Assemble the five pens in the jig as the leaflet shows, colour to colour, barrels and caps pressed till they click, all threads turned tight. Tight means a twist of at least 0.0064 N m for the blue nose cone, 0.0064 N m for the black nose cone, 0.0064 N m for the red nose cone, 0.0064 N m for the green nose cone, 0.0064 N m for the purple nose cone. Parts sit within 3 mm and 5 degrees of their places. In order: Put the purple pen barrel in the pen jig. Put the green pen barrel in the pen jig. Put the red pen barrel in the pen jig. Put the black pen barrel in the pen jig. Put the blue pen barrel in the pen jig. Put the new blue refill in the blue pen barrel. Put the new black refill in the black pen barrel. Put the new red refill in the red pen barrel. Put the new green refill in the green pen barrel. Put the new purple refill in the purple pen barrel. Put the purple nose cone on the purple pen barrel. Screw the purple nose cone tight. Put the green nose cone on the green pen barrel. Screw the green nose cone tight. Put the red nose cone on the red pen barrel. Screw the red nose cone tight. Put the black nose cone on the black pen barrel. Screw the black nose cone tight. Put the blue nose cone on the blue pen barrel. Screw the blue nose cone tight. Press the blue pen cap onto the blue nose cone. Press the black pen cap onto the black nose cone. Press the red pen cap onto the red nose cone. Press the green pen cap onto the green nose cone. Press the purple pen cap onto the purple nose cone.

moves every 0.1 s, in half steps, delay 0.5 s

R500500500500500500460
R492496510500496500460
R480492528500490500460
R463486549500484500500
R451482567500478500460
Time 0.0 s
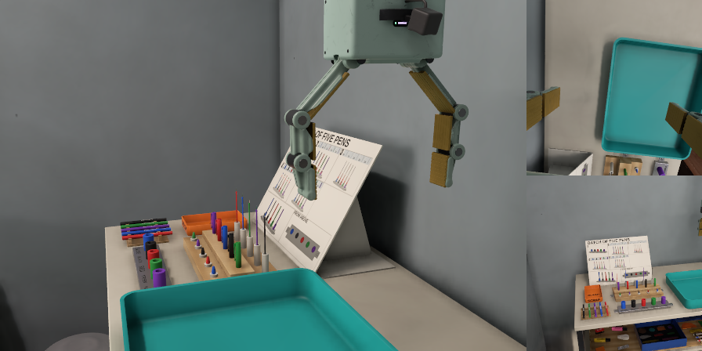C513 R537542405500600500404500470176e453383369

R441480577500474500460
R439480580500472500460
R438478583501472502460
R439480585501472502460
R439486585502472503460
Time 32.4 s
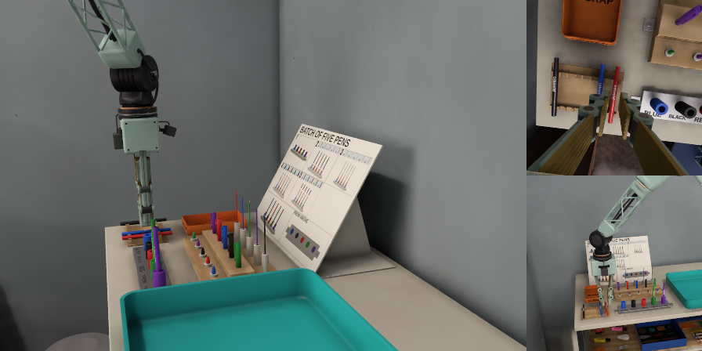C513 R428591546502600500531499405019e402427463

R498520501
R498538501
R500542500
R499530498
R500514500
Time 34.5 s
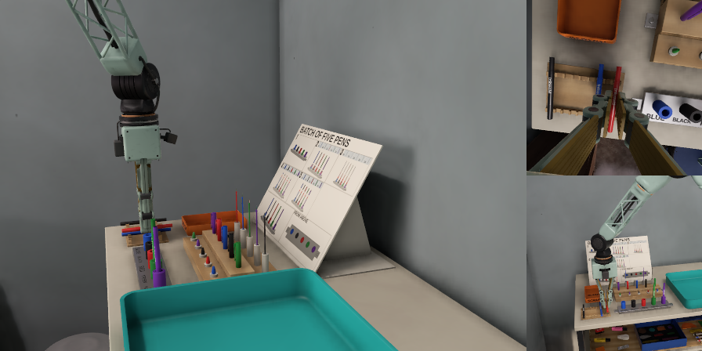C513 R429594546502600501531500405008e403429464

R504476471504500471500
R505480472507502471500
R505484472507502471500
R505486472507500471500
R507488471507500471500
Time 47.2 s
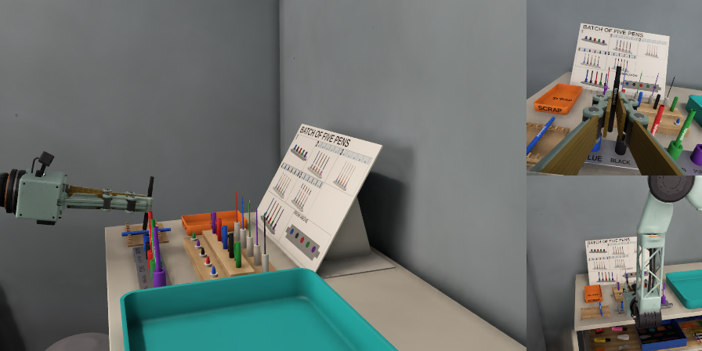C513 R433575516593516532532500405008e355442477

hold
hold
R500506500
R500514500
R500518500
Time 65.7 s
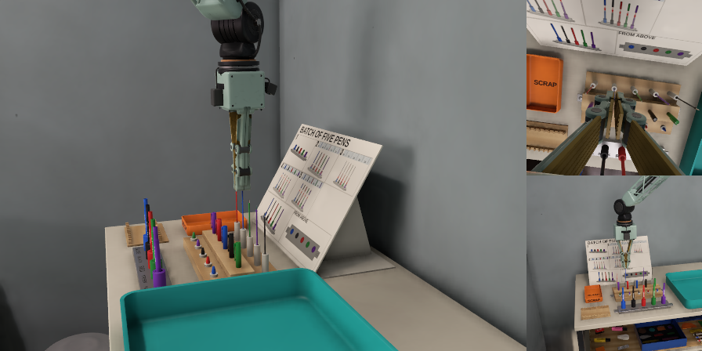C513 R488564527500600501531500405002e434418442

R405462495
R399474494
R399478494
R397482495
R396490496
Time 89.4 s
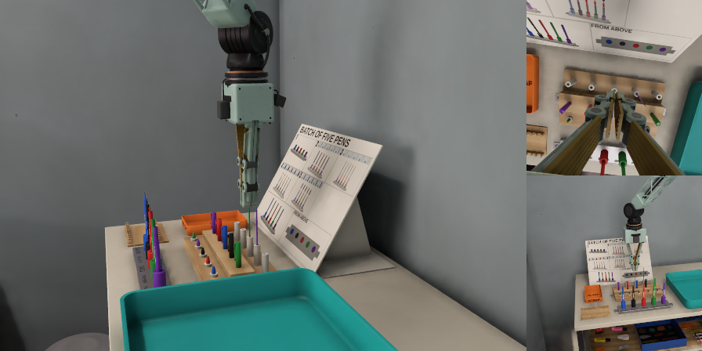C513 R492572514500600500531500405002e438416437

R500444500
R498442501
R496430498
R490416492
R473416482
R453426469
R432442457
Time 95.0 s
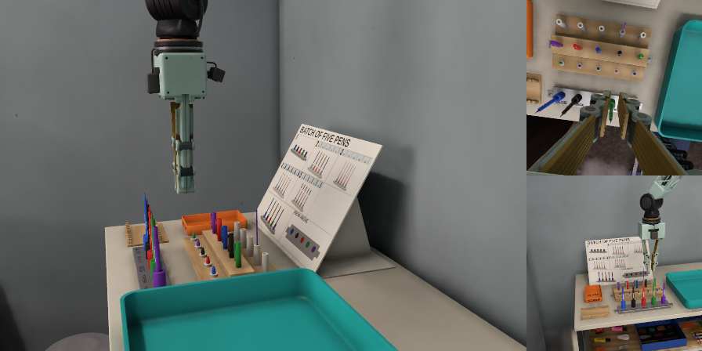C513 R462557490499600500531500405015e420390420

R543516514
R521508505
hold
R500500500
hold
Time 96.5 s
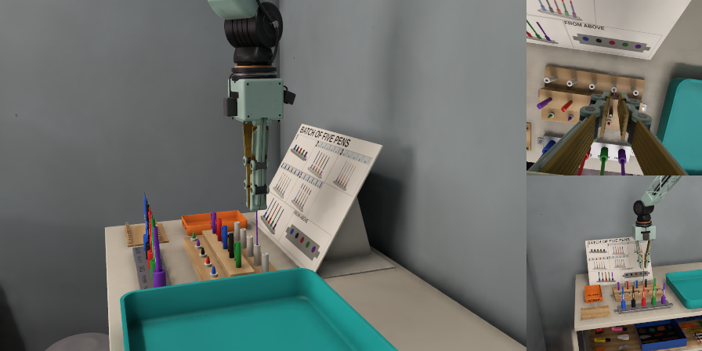C513 R496570501500600500531500405015e441410430

hold
hold
hold
hold
hold
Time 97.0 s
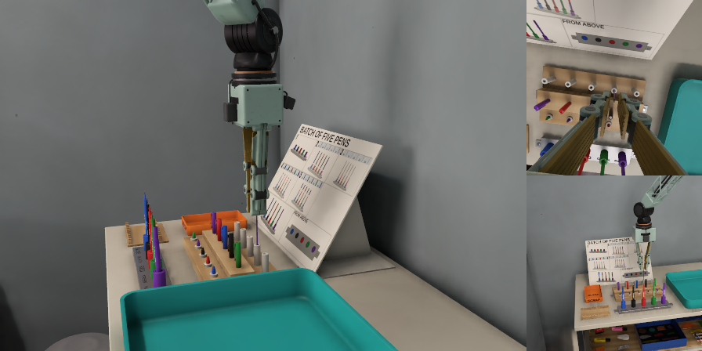C513 R496572501500600500531500405012e441411430

hold
R500480500
R500458500
R500444500
R500442500
R497430499
R491418494
R472416483
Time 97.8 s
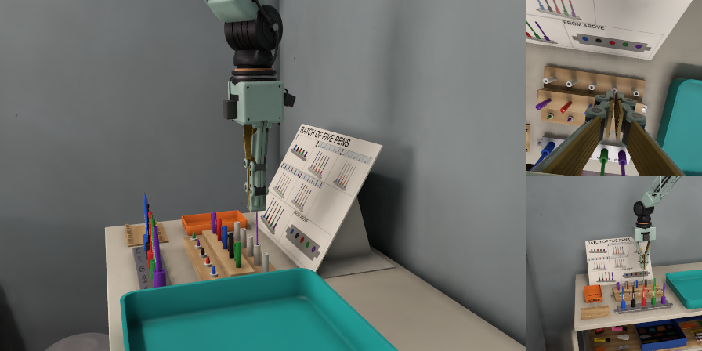C513 R496569501500600500531500405002e441410430

R450424469
R432442457
R422462449
R414474445
R413478443
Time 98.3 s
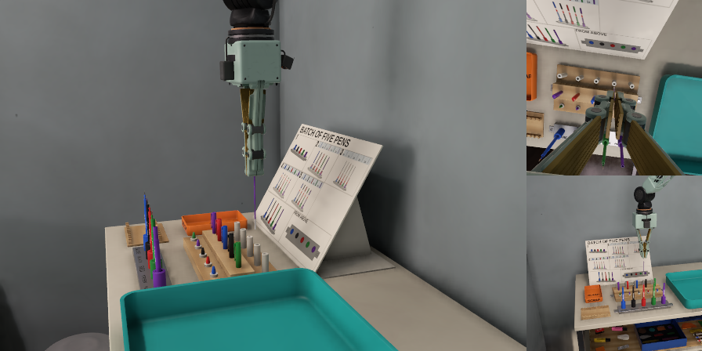C513 R495549500500600500531500405002e435401423

R413484443
R411490444
R416500448
R426510451
R451520468
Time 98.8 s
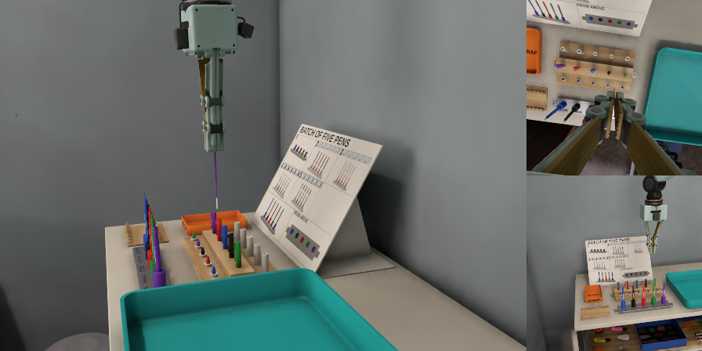C513 R475537487502600501531501405002e420383410

R474526484
R492520496
hold
R500500500
hold
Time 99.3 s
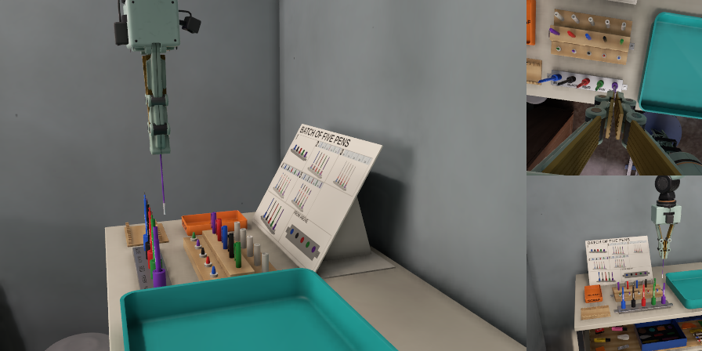C513 R453536473502600501531500405002e406372399

hold
hold
R498506501
R496510501
R497514499
R500518500
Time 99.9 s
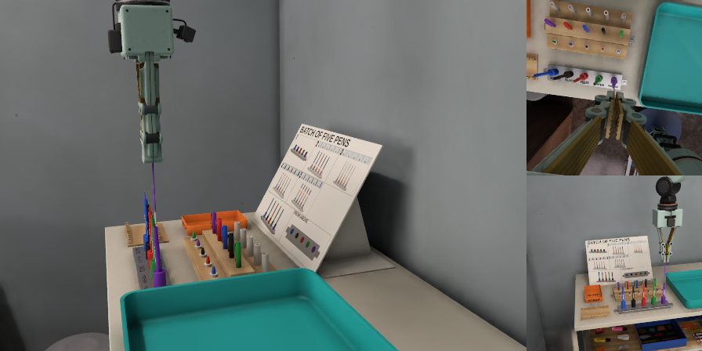C513 R451539472500600500531500405002e406373400

R501530502
R500542500
R500554500
R500562500
R500566500
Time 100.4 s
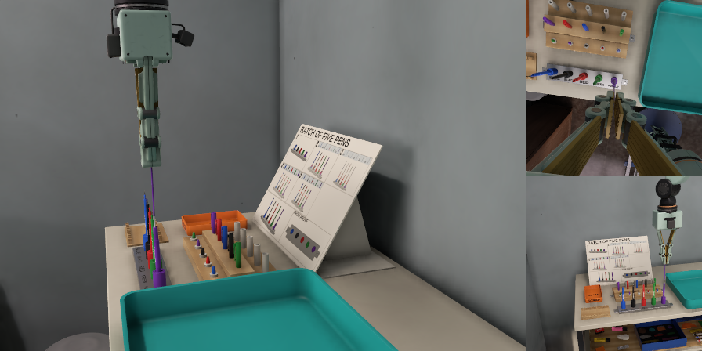C513 R450541472500600500531500405002e407373401

R502564499
R500558500
R500548500
R500532500
R500518500
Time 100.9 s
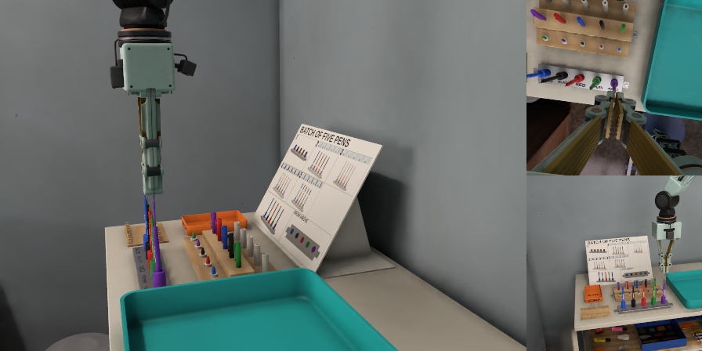C513 R450555472500600499531499405002e411379408

R500508500
hold
hold
R500500500
hold
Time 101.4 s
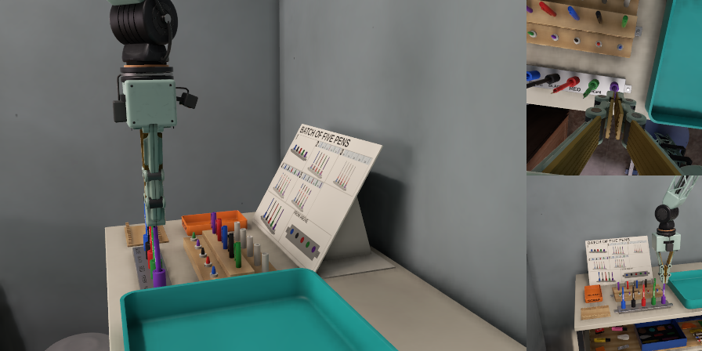C513 R451569472500600499531500405002e416386417

hold
hold
R500500500500500500510
R500500500500500500509
hold
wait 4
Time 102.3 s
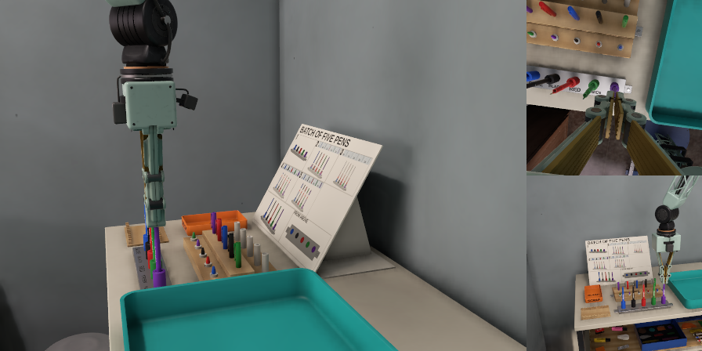C513 R451569472500600500531500405009e416386417

hold
R500484500
R501466502
R510452510
R520456530
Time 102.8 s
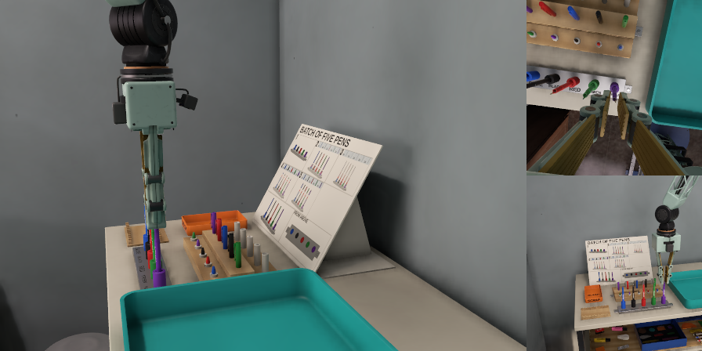C513 R451569472500600500531500405015e416386417

R524478561
R522502589
R519516603
R521518602
R520528597
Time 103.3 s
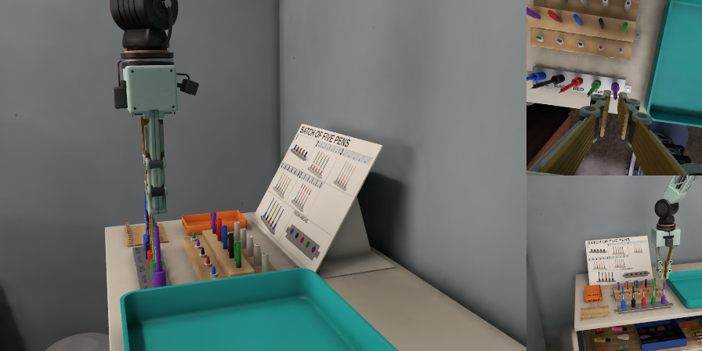C513 R452561474500600500531500405015e414383413

R518544594
R516564581
R516578566
R512586550
R509582538
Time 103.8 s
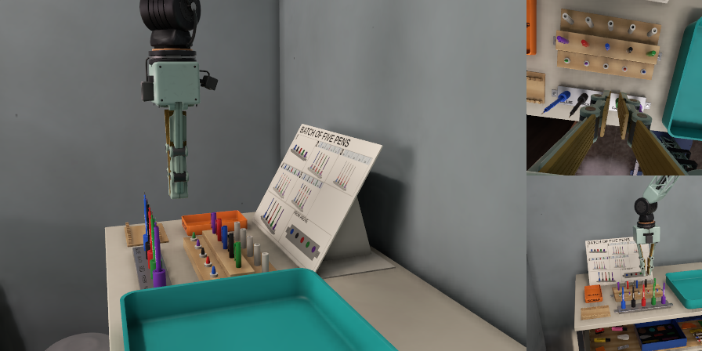C513 R458562498499600498531498405015e417392425

R505564525
R503544515
R502520506
hold
R500500500
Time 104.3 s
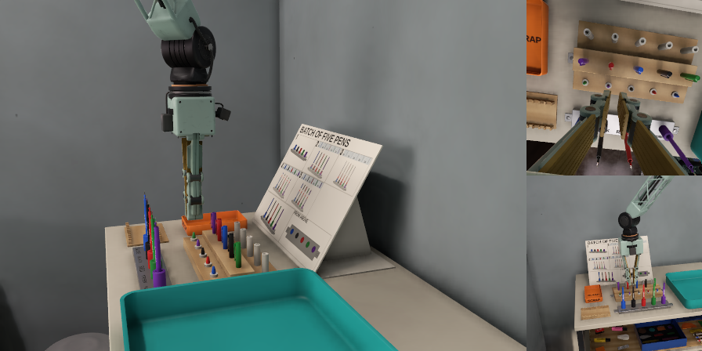C513 R462578516499600497531498405015e423411443

hold
R500504500
R500518500
R500536500
R500538500
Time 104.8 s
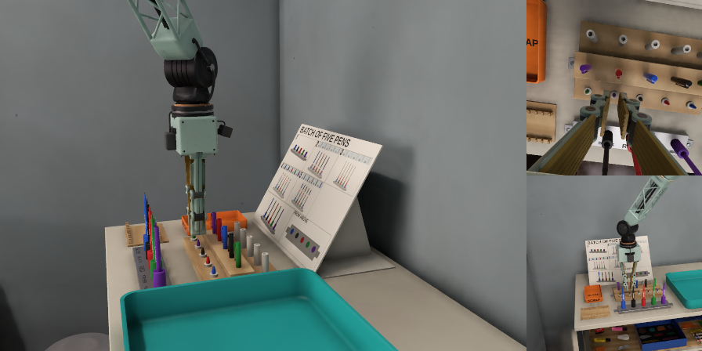C513 R463588519500600499531499405015e425418448

R500526500
R500512500
hold
hold
R500500500502500499492
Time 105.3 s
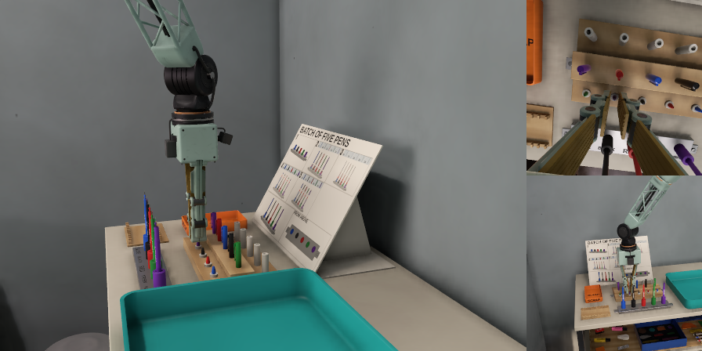C513 R463593519500600499531500405015e426421449

R500500500
hold
hold
hold
hold
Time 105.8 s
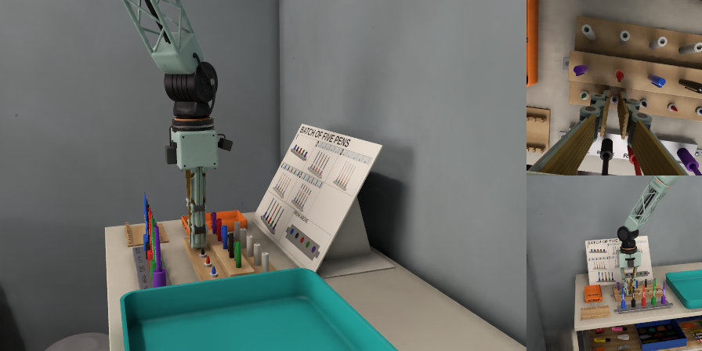C513 R463596520500600500531500405015e426423450

R500480500
R500460500
R500440500498496501500
R500432500498492501500
R500416500500486500500
R501404497500482500500
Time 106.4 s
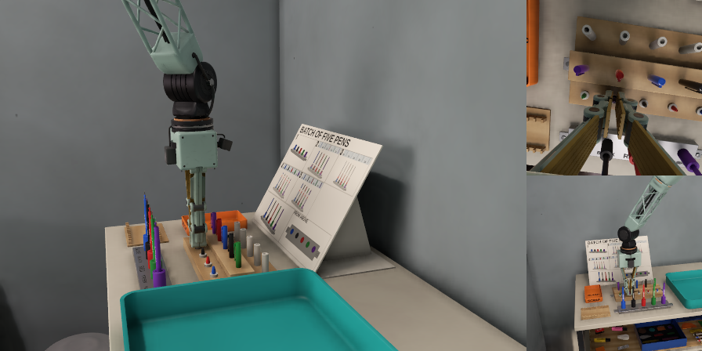C513 R463595519500600500531500405007e426422450

R497404485498480501500
R492412467498478501500
R484434441498478501500
R477462419498480501500
R475484406498482501500
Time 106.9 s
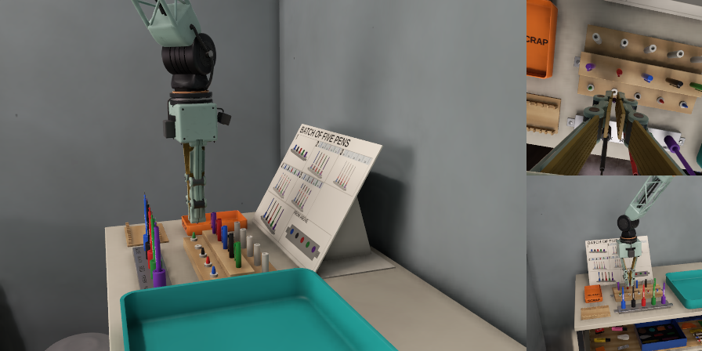C513 R463579519500600501537500407007e423412444

R474496401497482502500
R474502401496484501500
R475504403496484501500
R476500408497484502500
R479502420497486502500
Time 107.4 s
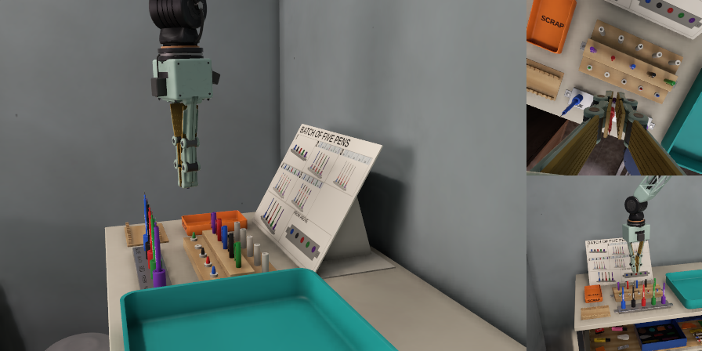C513 R459559507501600501555501416007e417395429

R485510442496488501500
R491516470494490502500
R498514489
hold
hold
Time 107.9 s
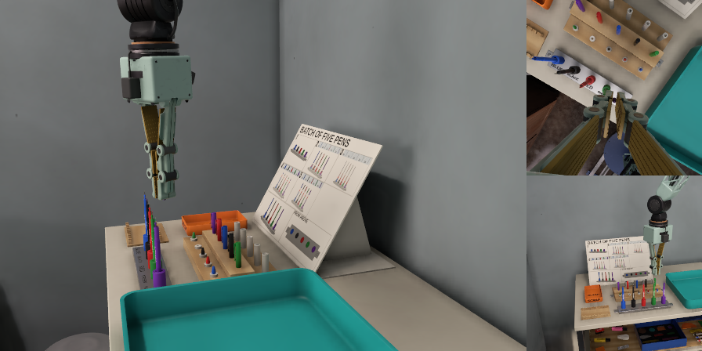C513 R452558481501600502568501426007e413383414

hold
R500502500500500500500
hold
R500502500
R502506499
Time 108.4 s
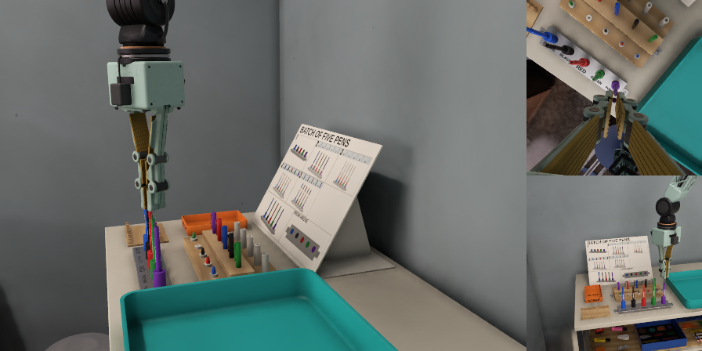C513 R450560472500600500573500431007e413381412

R503512498
R503514501
R500514500
R500514500
R500516500
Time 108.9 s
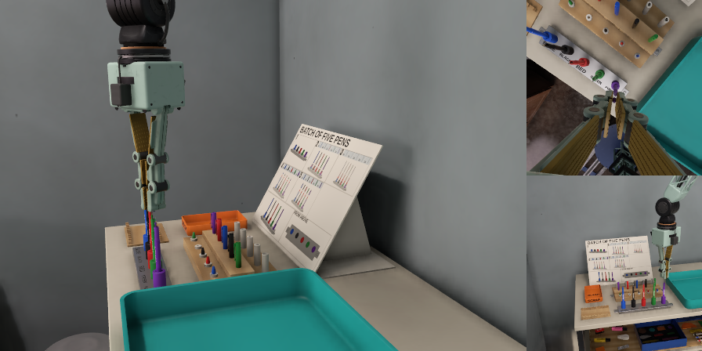C513 R450561472500600500573500431007e413382412

R502518499
R502516499
R502512499
R500508500
R500508500
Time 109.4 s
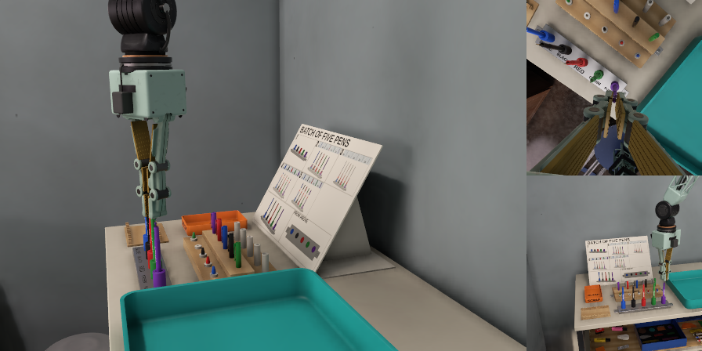C513 R450564472500600500572500431007e415384414

R500506500
hold
hold
R500506500500534500500
R500506500500568500500
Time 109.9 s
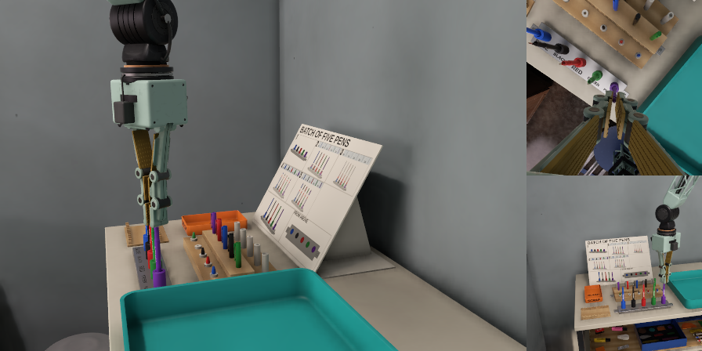C513 R451568472500600500572500431007e416386416

R500504500500578500500
R500504500500580500500
R500504500500580500500
R500504500500580500500
R500504500500578500500
R500504500500578500500
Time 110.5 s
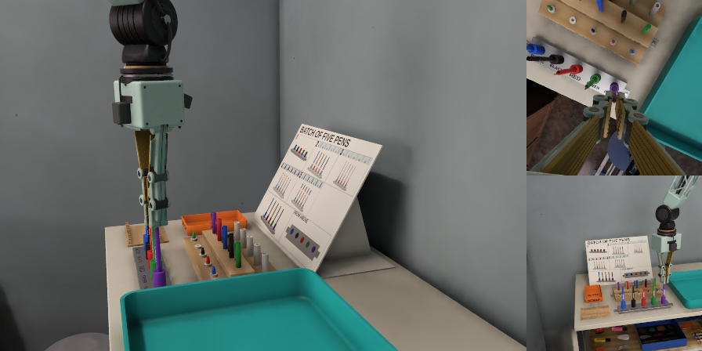C513 R451568472500600500559500420007e417386417

R500504500500580500500
R500504500498580501500
R498504501498580501500
R500504500500580500500
R500504500500578500500
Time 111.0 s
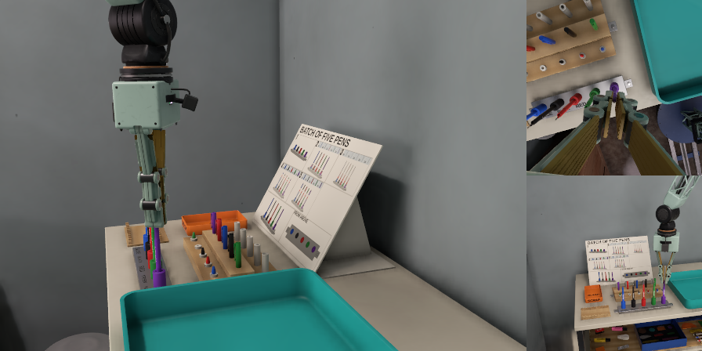C513 R451569472500600500481500402007e416386416

R500504500500578500500
R500504500500580500500
R500504500500580500500
R500504500500580500500
R500504500500580500500
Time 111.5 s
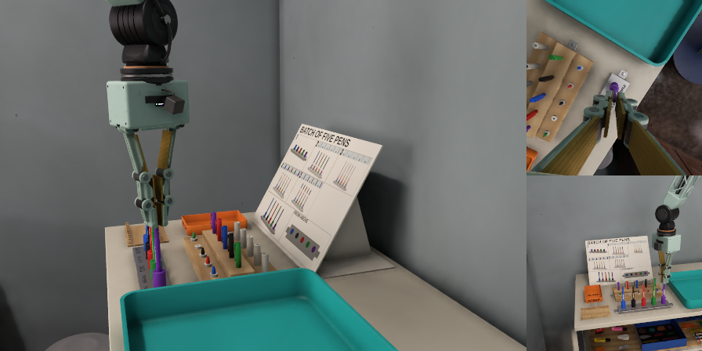C513 R451569472500600500423500436007e416386417

R500504500500580500500
R500504500500578500500
R498504501500578500500
R498504501500580500500
R501504502500580500500
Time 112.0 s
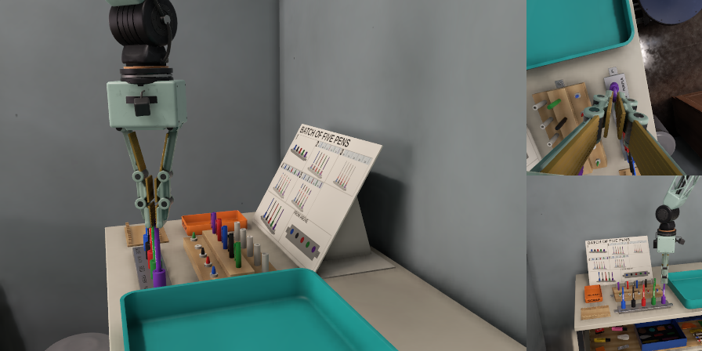C513 R451569472500600500401500513007e416386417

R501504502500580500500
R500504500500578500500
R500504500500578500500
R500504500500580500500
R500504500500580500500
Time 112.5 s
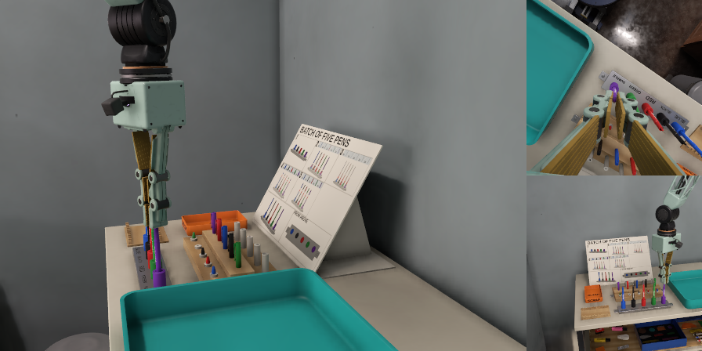C513 R451569472500600500437500578007e416386417

R500504500500578500500
R500504500500578500500
R500504500500580500500
R500504500500580500500
R500504500500580500500
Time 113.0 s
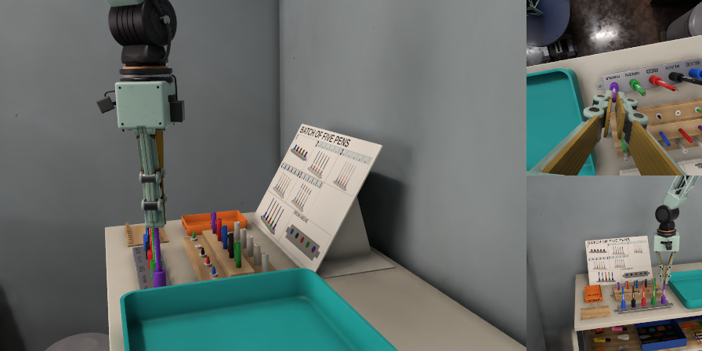C513 R451569472500600500508500600007e416386417

R500504500500580500500
R500504500500578500500
R500504500500578500500
R500504500500580500500
R500504500500574500500
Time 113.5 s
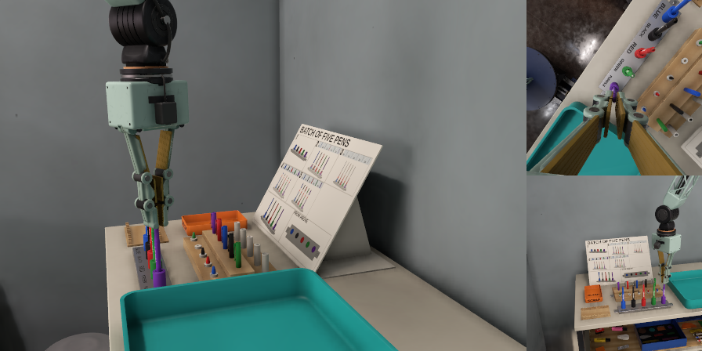C513 R451569472500600500574500567007e416386417

R500504500500554500500
R500504500500534500500
R500504500500520500500
R500504500500510500508
hold
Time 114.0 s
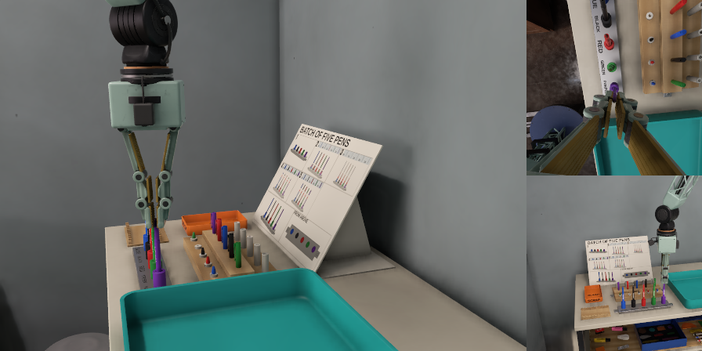C513 R451569472500600500600500498007e417386417

hold
hold
R500498500500490500500
R500498500500460500500
R500500500500432500500
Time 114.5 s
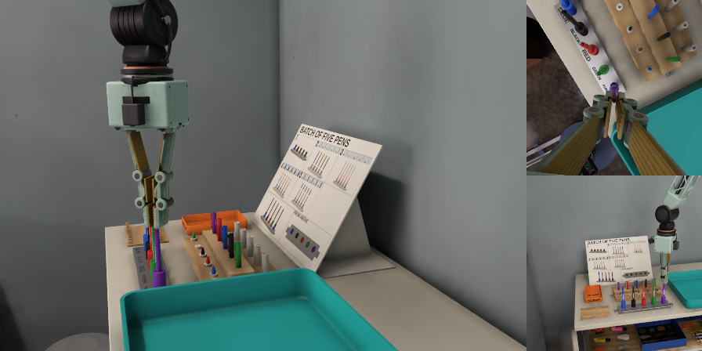C513 R451569472500600500595500468007e417386417

R500500500500422500500
R500500500500422500500
R500500500500422500500
R500500500500422500500
R500500500500422500500
